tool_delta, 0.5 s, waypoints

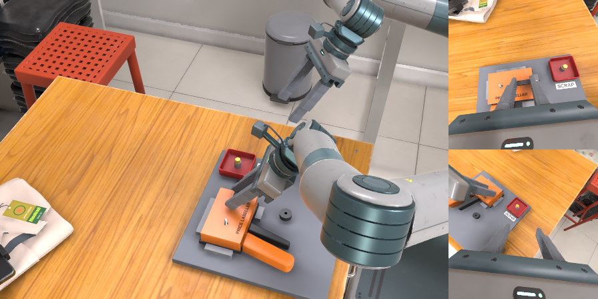R 139 848 948, -53 84 -13, -23 0 97, 70. L 10 936 752, -55 82 18, 32 0 95, 35. Camera 1006, -1 72 69, 100 2 0

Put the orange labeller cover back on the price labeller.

R500500500500499499500 L499500501501498500519
